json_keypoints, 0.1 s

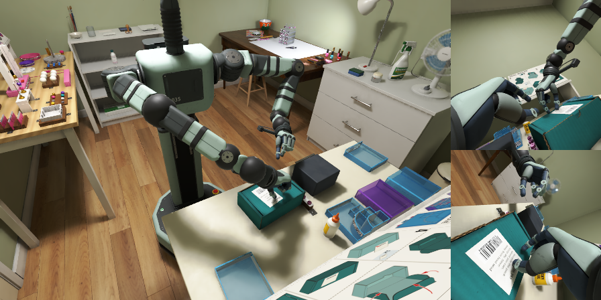R 556 165 80, 11 16 -98, -24 96 13, 12, tips 12 22 104, 12 58 105, 6 36 62, -8 34 56. L 443 241 124, 66 -60 -45, -57 0 -82, 9, tips 13 -24 105, 13 -55 105, 6 -36 63, -8 -34 55. Base. Camera 946 -196 670, -71 31 -63, 41 91 0
{"right": {"points": [542.8, 145.8, 197.7, 560.0, 149.1, 77.9, 552.1, 180.3, 82.0], "thumb": [12.2, 22.2, 104.4], "index": [12.4, 58.1, 105.1], "middle": [5.5, 36.3, 62.3], "ring": [-8.3, 34.0, 55.6]}, "left": {"points": [364.0, 313.3, 178.6, 434.5, 241.0, 112.1, 451.1, 241.0, 136.1], "thumb": [12.9, -23.8, 104.7], "index": [12.5, -54.9, 105.5], "middle": [5.6, -36.3, 62.6], "ring": [-8.4, -33.7, 55.3]}, "base": [0.0, 0.0, 0.000]}

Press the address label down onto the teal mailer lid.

{"right": {"points": [542.7, 144.5, 212.4, 561.3, 141.7, 91.7, 550.1, 185.5, 97.6], "thumb": [13.2, 9.6, 104.4], "index": [12.4, 64.7, 105.1], "middle": [5.5, 36.3, 61.9], "ring": [-8.3, 34.0, 55.1]}, "left": {"points": [358.8, 325.1, 186.1, 427.1, 252.9, 116.4, 448.2, 252.9, 146.8], "thumb": [12.9, -17.3, 104.7], "index": [12.5, -61.5, 105.5], "middle": [5.6, -36.3, 62.2], "ring": [-8.4, -33.6, 55.4]}}
